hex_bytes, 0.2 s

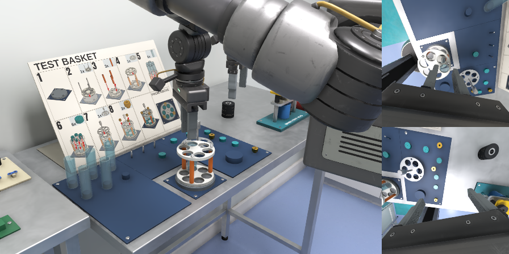R 141 348 1035, 0 100 -1, 37 0 93, 104. L -1 384 818, 0 100 0, -34 0 94, 34. Base. Camera 492, 0 42 91, 100 -1 0

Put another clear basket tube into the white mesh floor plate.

8008008008008008000D99838177707FF8026C0B1A800800800
